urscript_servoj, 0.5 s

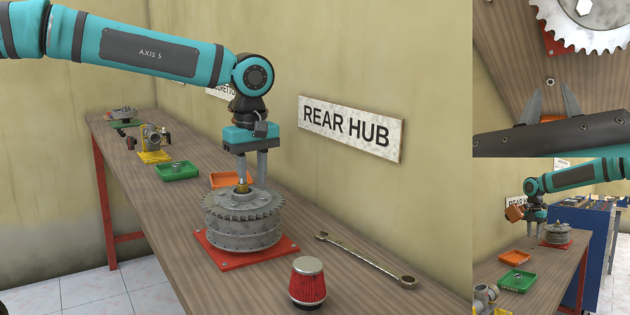R joints 3 2 103 0 75 -102, 673 -33 68, 0 0 -100, -99 -15 0, 33. Camera 421 -840 385, 25 92 -30, 96 -27 -3
servoj([0.0562, 0.0382, 1.7950, 0.0038, 1.3007, -1.7789])
rq_move(178)

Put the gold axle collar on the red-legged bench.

servoj([0.2211, -0.0245, 1.7198, 0.0042, 1.4409, -1.9431])
